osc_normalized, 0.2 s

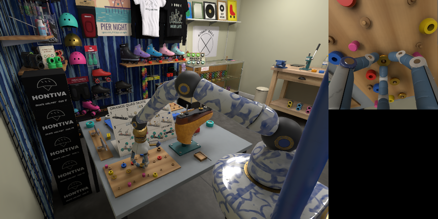R 532 285 788, -1 0 -100, -61 79 1, 21, tips 0 -18 146, 17 10 146, -16 10 147. Base. Camera -149 567 1424, 78 -48 -40, -52 -85 0

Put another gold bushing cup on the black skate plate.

[0.010, -0.045, 0.176, 0.002, -0.001, -0.048, 0.90, 0.000, 0.000, 0.000, 0.000, 0.000, 0.000, 0.000, 0.000, 0.000, 0.000, 0.000, 0.000]
